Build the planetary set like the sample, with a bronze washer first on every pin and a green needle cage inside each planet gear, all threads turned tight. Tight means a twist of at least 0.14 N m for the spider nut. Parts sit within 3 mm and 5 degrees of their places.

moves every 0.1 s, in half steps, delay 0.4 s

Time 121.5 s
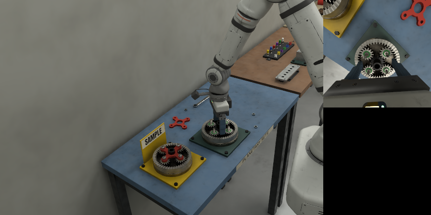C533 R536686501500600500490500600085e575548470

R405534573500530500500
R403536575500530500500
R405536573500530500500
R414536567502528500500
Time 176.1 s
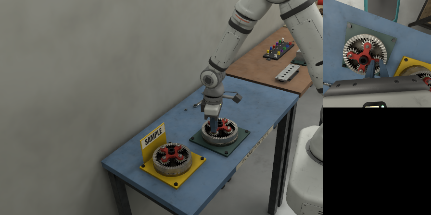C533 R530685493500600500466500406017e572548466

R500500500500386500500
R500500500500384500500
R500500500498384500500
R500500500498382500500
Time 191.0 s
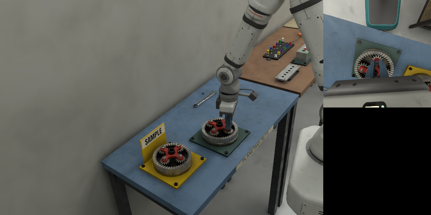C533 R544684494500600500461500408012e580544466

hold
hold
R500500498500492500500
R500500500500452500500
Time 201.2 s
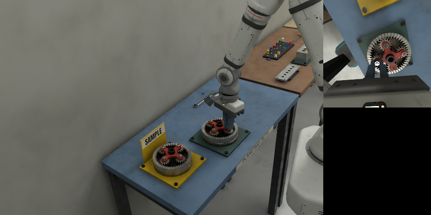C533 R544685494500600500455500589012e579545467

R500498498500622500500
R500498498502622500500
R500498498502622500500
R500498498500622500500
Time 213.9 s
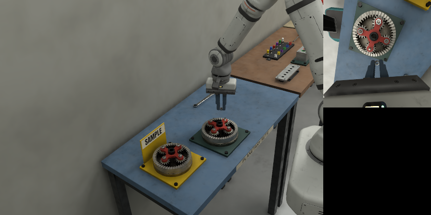C533 R541679517500600500402500521012e581547475

R500508498500500500500
hold
hold
R499502506
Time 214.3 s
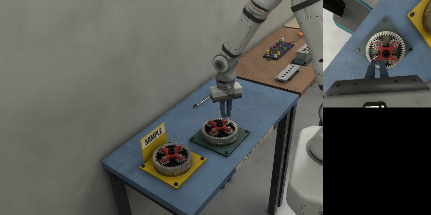C533 R543680506501600500401500486012e582545470

R499502508
R500502510
R500502510
R499506506
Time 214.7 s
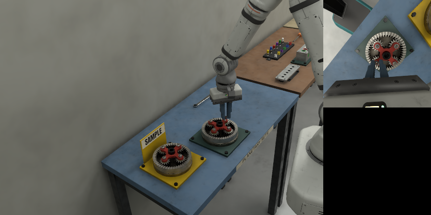C533 R543681506501600500401500486012e581545470

R500512502
R500514500
R500514500500508500500
R500508500500550500500
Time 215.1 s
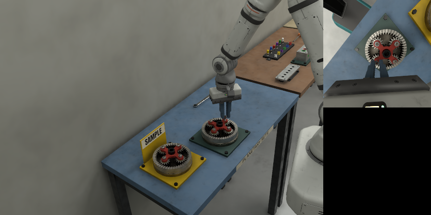C533 R543682508501600500401500486012e581546472

R500504500500596500500
R500504500502620500500
R500504500502626500500
R500504500500626500500
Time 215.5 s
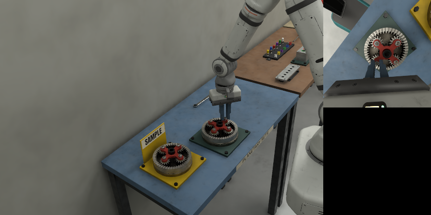C533 R543684508500600500400500491012e579547473

R500504500500626500500
R500504500500628498500
R500504500500628498500
R500504500500626500500
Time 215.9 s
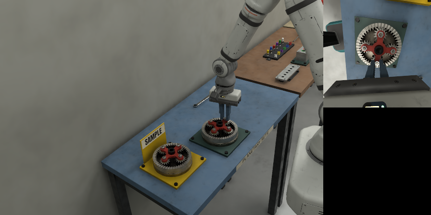C533 R543684508500600500419500559012e579547473

R500504498502626500500
R500504498500628498500
R500504498500628500500
R500504498500626500500
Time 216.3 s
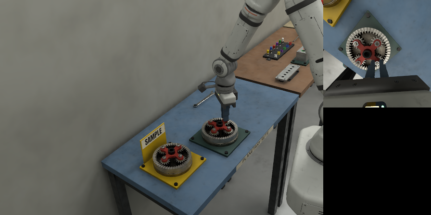C533 R543684508500600500496500600012e579547474

R500504498500626500500
R500504498500628500500
R500504498500628500500
R500504498500626500500
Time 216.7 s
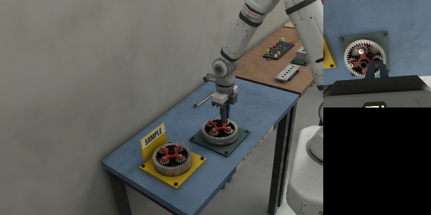C533 R543684509500600500576500566012e579547473

R500504498500626498500
R500504498500626498500
R500504498500628500500
R500504498500628500500
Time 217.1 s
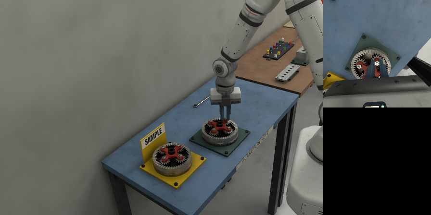C533 R543684509500600500598500482012e579547473

R500504498500626500500
R500502498500626500500
R500502498500618500500
R500502498500578498500
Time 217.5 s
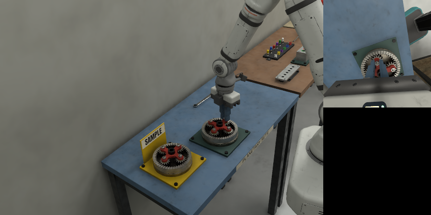C533 R543684508500600500548500412012e579547474

R500502498500532498500
hold
hold
R500502500500500500510
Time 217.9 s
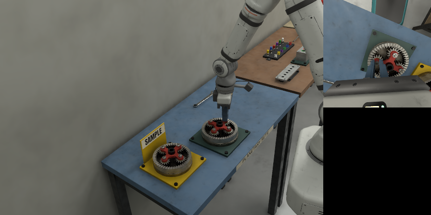C533 R543684508500600500463500407012e579547474

R500502500500500500507
hold
hold
R500500498500492500500
R500500498500452500500
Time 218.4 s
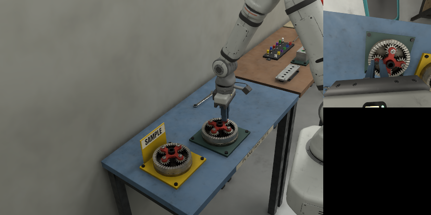C533 R543684508500600500451500413012e579547474

R500500500500408500500
R500500500498384500500
R500500500498378500500
R500500500498378502500
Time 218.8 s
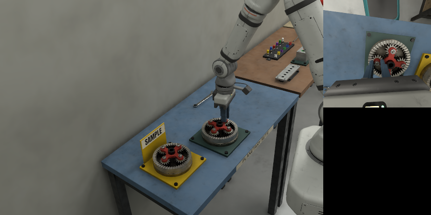C533 R543685508500600500452500412019e579547474

R500500500498378502500
R502500500500378500500
R500500500500378500500
R500500500500378500500
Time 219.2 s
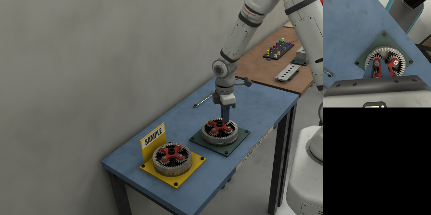C533 R543685508501600500524500403019e579548474

R500500500498378500500
R500500500498378500500
R500500500498378500500
R500500500500378500500
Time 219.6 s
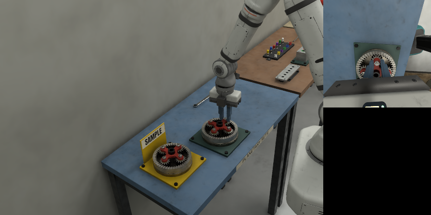C533 R543685508500600500590500456019e579547474

R500500500500378502500
R500500500500378502500
R502498500498378500500
R502498500500378500500
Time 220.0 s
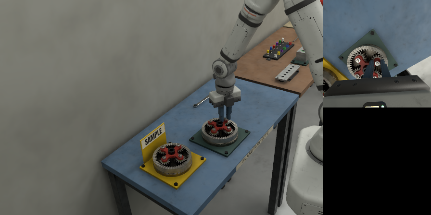C533 R543685508500600500592500540019e579548474

R500500500500378500500
R500500500500376500500
R500500500498376500500
R500500500498378500500
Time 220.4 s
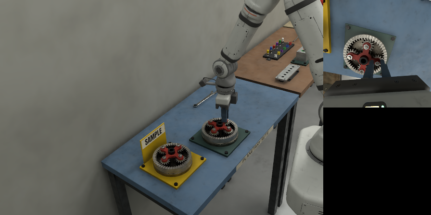C533 R543685508500600500528500596019e579547474

R500500500500378500500
R500500500500378502500
R500500500500386502488
R500500500500426500500
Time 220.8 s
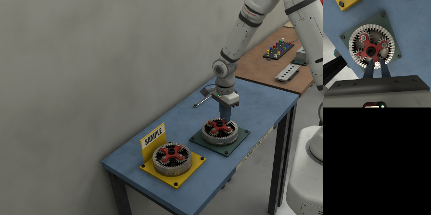C533 R543685508500600500444500583019e579547474

hold
hold
R500500500500508500500
R500500500500550500500
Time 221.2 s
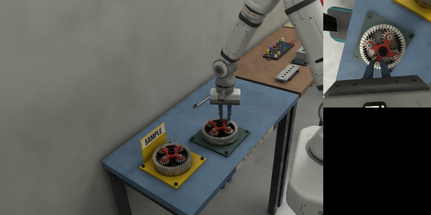C533 R543685508500600500401500512019e579548474

R500500500500594500500
R500500500500618500500
R500498500500622500500
R500498500500622500500
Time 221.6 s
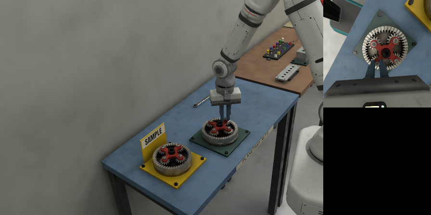C533 R543685508500600500400500501012e579548474

R500498500502622498500
R502498500502622498500
R502498500500622500500
R502498500500624500500
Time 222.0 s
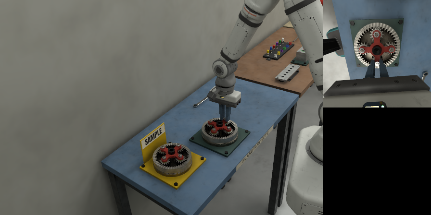C533 R543685508500600500428500569012e579548474

R502498498500624500500
R502498498500622498500
R502498498500622498500
R502498498500622498500
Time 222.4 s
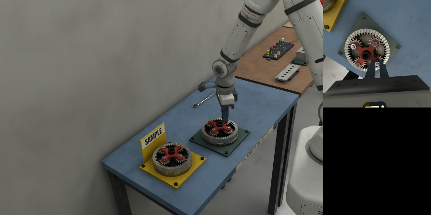C533 R543685508500600500517500598012e579548474

R502498498500624500500
R500498498502624500500
R500498498500622498500
R500498498500622500500
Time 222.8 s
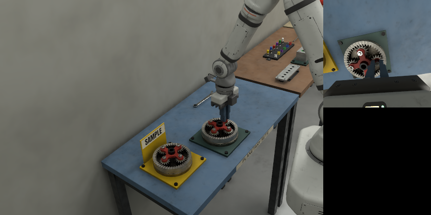C533 R543685509500600500581500559012e579548474

R500498498500622500500
R500498498500622500500
R500498498500624500500
R500498498502624500500
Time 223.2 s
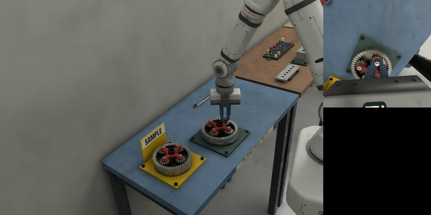C533 R543685509500600500597500475012e579548474

R500498498502622498500
R500498498500622498500
R500498498500614500510
R498498498500574500507
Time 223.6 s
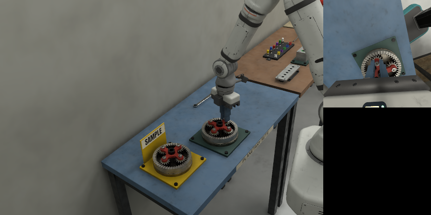C533 R543685509500600500543500410012e579548474

R500498500500530500500
R500498500
R500498500500492500500
R500500500500450500500
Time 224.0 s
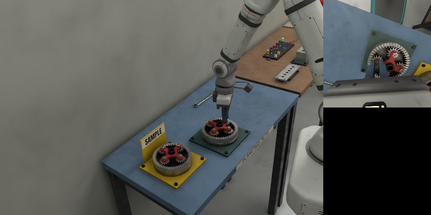C533 R543685508500600500460500408012e579548474

R500500500500406500500
R500500500500384500500
R500498500498380500500
R500500500498378500500
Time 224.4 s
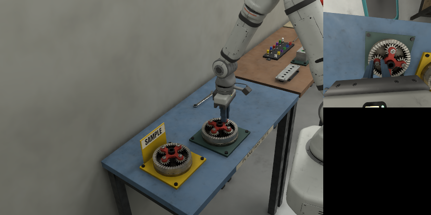C533 R543685508500600500450500413019e579548474

R500500500498378502500
R500500500498378502500
R502498500500378500500
R500500500500376500500
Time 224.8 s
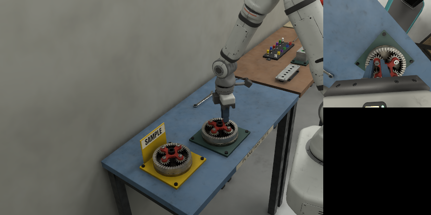C533 R543685508500600500521500402019e579548474

R500500500500378500500
R500500500498378500500
R500500500498378500500
R500500500498378500500
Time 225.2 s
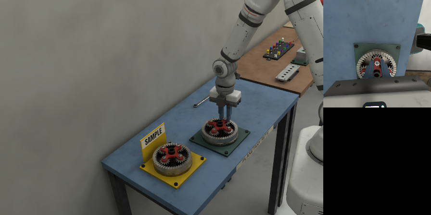C533 R543685508500600500593500464019e579547474

R500500500500378502500
R500498500500378502500
R502498500500378500500
R500500500500378500500
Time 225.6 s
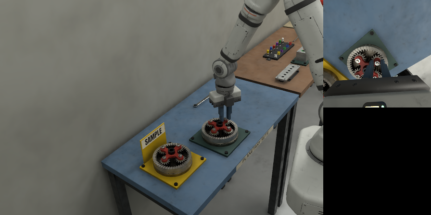C533 R543685508500600500592500538019e579548474

R500500500500378500500
R500500500500378500500
R500500500498378500500
R500500500498378500500
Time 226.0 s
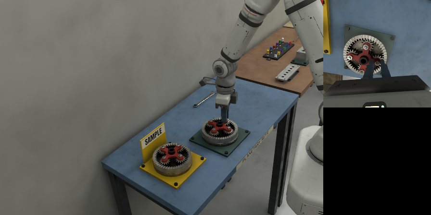C533 R543685508500600500530500595019e579547474

R500500500500378500500
R500498500500378502500
R500498498500386500488
R502500500500426500500
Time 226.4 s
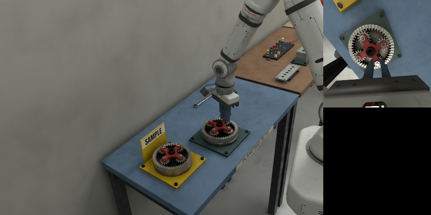C533 R543685508500600500446500584019e579548474

R500500500500470500500
hold
R500500500
hold
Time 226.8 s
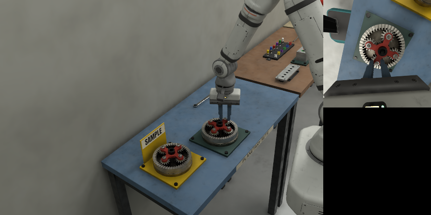C533 R543685508500600500401500515019e579547474

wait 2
R500500500500548500500
R500500500500596500500
R500500500500620500500
R500500500500622500500
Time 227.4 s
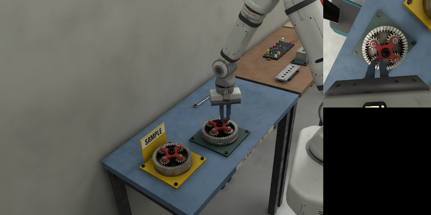C533 R543685508500600500400500502012e579547474

R500500500500622500500
R502500500500622498500
R502500500500622498500
R502500500500622498500
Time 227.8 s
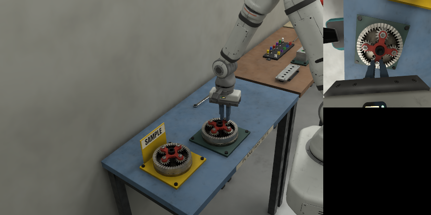C533 R543685508500600500422500562012e579548474

R502500500502622498500
R502498498502622498500
R502498498500622500500
R502498498500622500500
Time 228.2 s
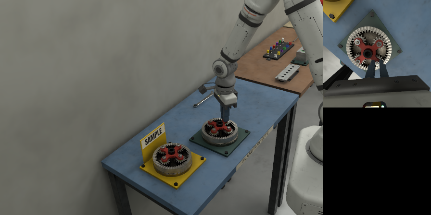C533 R543685508500600500486500599012e579548474

R502498498500622500500
R502498498500622500500
R500498498500622500500
R500498498500622500500
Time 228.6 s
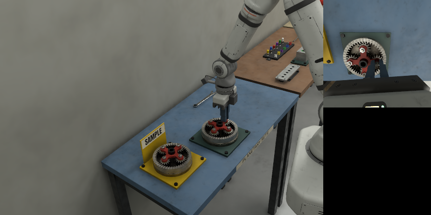C533 R543685509500600500567500574012e579548474

R500498498500622500500
R500498498500624500500
R500498498500624500500
R500498498500622500500
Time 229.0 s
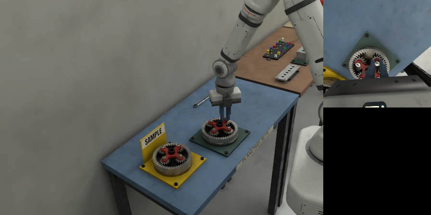C533 R543685509500600500600500497012e579548474

R500498498500622498500
R500498498500622498500
R498498498502622500500
R498498498502614500510
